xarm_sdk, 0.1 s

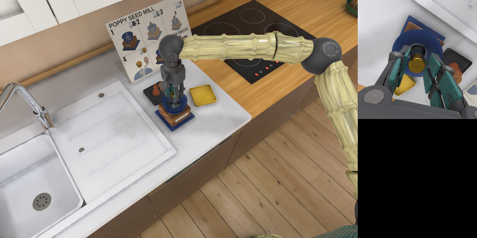R 864 -204 160, -2 0 -100, 100 -2 -2, 36. Camera 469 263 908, 34 -43 -84, -78 -62 0
arm.set_servo_cartesian([864.5, -203.5, 160.2, -179.1, 0.3, 88.7])
arm.set_gripper_position(272)

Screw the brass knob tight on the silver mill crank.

arm.set_servo_cartesian([864.7, -204.0, 159.9, -178.9, -0.2, 114.7])
